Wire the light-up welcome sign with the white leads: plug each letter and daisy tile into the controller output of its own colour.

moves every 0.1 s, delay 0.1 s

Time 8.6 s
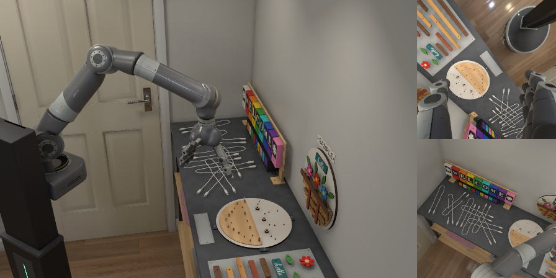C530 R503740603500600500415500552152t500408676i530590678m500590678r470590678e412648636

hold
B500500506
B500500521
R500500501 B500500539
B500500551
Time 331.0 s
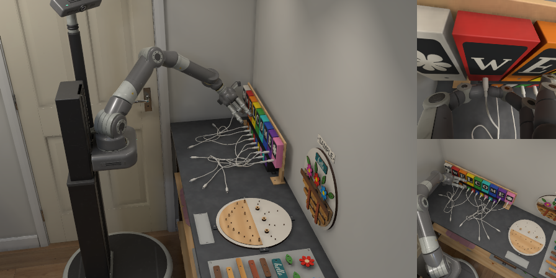C530 R554797826568574500510491401005t500483657i530618662m500511659r470624657e437699777

R502500499t500498500m500502500
R501499499t500497500i500499501m500503500
R495494498t500496500m500504500
R487488497499497503500t500494500i500501500m500507500
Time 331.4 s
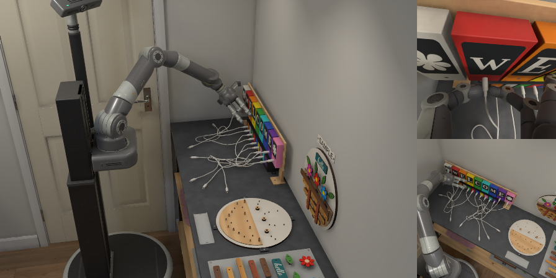C530 R554797826568574501510491401010t500480658i530619662m500513659r470624658e437698775

R478483497499497506500i500505496
R472482496499496508500t500499500
R468483495498493510500i500505496m500502501
R465484494498489511500
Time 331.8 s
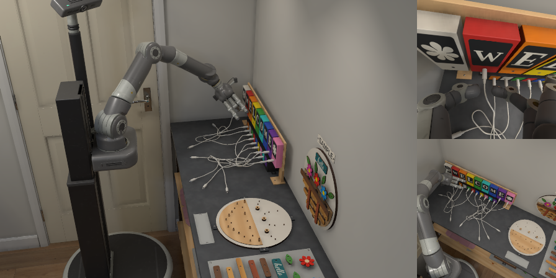C530 R545790824562578503515491402021t500476658i530622660m500520659r470624658e434689769

R463489495498484509500
R463494495498479506500
R464500496498475504500i500502498
R466503496499472502500
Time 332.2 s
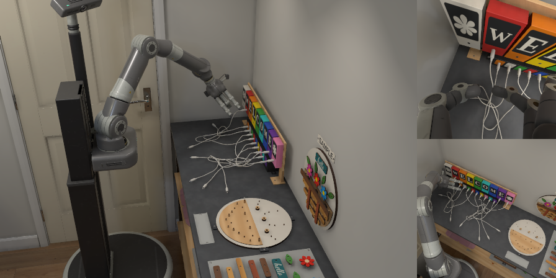C530 R527785822550585515544491411021t500477658i530623659m500521660r470624658e432674752

R466505497500471502500i500503497
R467505497500471501500
R472505498500472501500e512493469
R476506500501473501500e515497473
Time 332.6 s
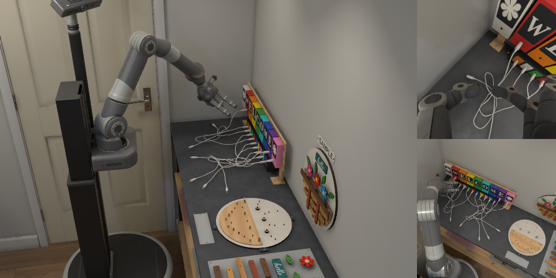C530 R514787822540586532574490434021t500477658i530622659m500521660r470624658e433669740

R483508503502474500500e523503474
R491510507502474500500e532511476
R498512511503474500500e541519477
R507514517504473500500e552530476
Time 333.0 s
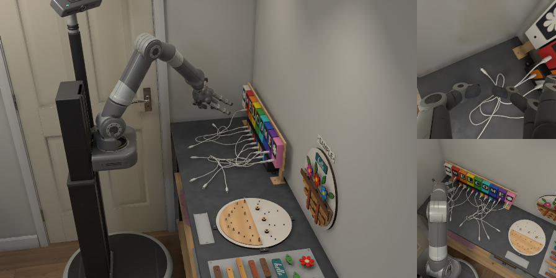C530 R506790823525585546594490468021t500477658i530622659m500521660r470624658e442670730

R514516520505472500500e560542476
R517519518506474501500e558549479
R517521513506478501500e549551483
R514525506505483501500
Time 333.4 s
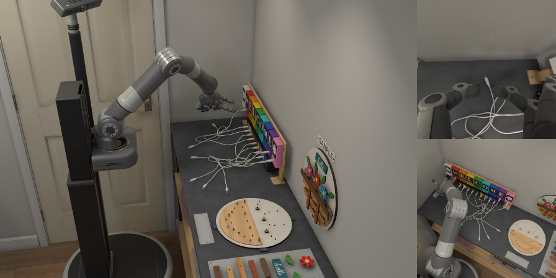C530 R510797831504582557599490508021t500477658i530622659m500521660r470624658e464686721

R511528498503489501500
R508530491502495500500
R505529487
R503517491
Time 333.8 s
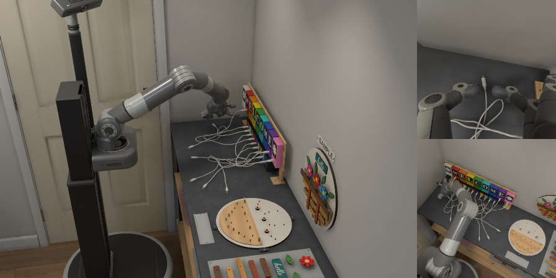C530 R515809831493580560596490526021t500477658i530622659m500521660r470624658e477703717

R500505497500500500500
hold
hold
R500509507500494500500
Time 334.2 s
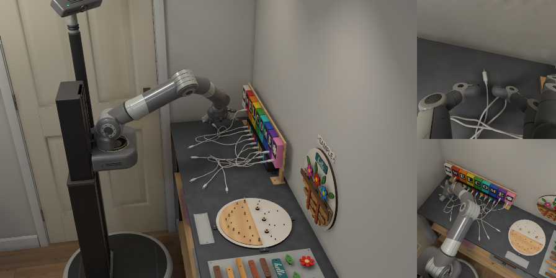C530 R515813829493579560596489526021t500477658i530622659m500521660r470624658e479705715

R499518514500488500500
R500520515500488500500
R499517511500491500500
R499514506500494500500
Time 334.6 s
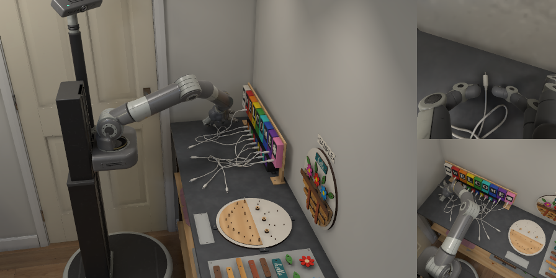C530 R515820833484580559592489539021t500477658i530622659m500521660r470624658e482714719

R500513503
R501508501
hold
R499501500500500500500
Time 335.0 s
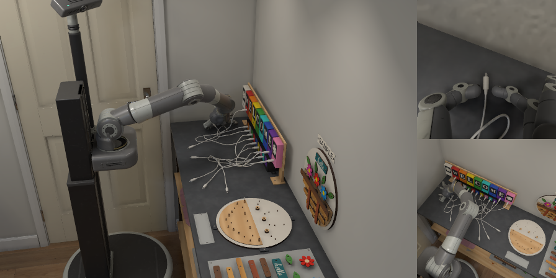C530 R514825835481580558589490544020t500477657i530622659m500521660r470624658e484720722

Rt500500501
Rt500503501i500502498m500496500
Rt500504501m500495500
Rm500495500
Rt500504501i500503497m500495500
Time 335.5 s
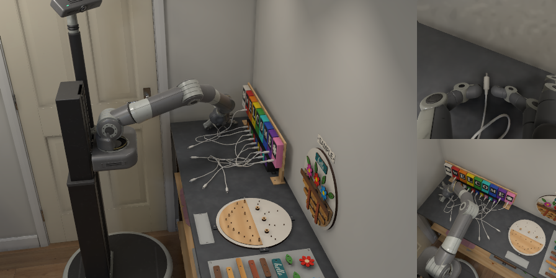C530 R514825835481580557589490544015t500479657i530622660m500518660r470624657e484720722

Rm500495500
Rt500503500m500495500
Rt500504500m500495500
R501501500t500504500m500500499
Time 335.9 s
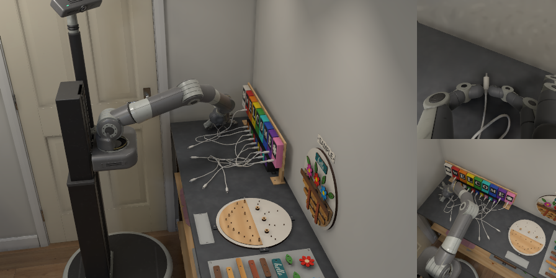C530 R514825835481580557589490544006t500483658i530621660m500512660r470624657e484720722

Rt500502498m500495497
Rt500502498i500502498m500493496r500498502
R501500500t500503498i500500499m500491496r500497503
R500496499t500504498i500499500r500496503
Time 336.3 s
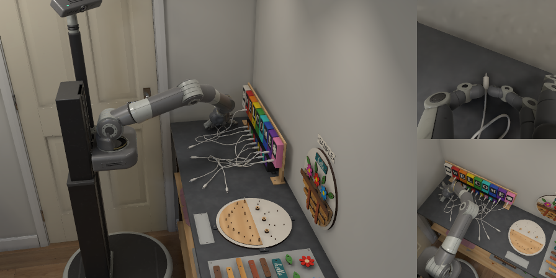C530 R514825835481580557589490544004t500484658i530620661m500512660r470624658e484720722

R500491499m500491495r500496503
R500488500t500506497i500502499m500490495r500496503
R500488500i500502499r500492506
R500489500t500507496i500500499m500489494
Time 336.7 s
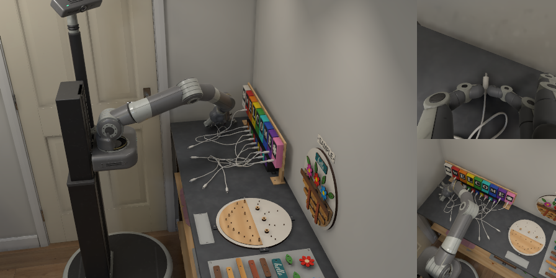C530 R514821835481580558589490544004t500483658i530616664m500511660r470619662e483717721

R499489501i500497502m500488493r500492506
R499493501t500508496i500497502m500487493r500492505
Rt500509495i500499500m500486492r500492505
Rr500493504
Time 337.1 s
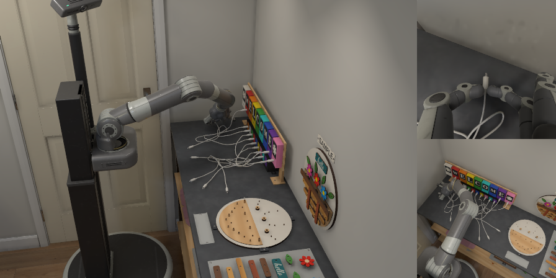C530 R514817835481580558589490544004t500483658i530610669m500511660r470610668e483715721

Rt500510494i500501499m500485491r500493504
Rr500493503
R500498498500502500500i500503498r500494503
R500488493500512500500r500494503
